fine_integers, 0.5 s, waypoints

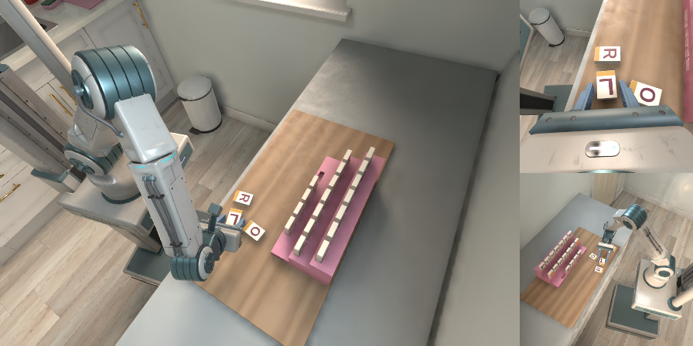R 429 -36 28, -4 71 -70, 100 5 0, 47. Base. Camera 670 -281 718, -26 50 -83, 95 30 -11
42915,-3603,2821,-17069,-17841,-7136,4679,0,0,0

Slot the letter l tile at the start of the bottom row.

42906,-3585,2810,-17082,-17844,-7130,2579,0,2,-1
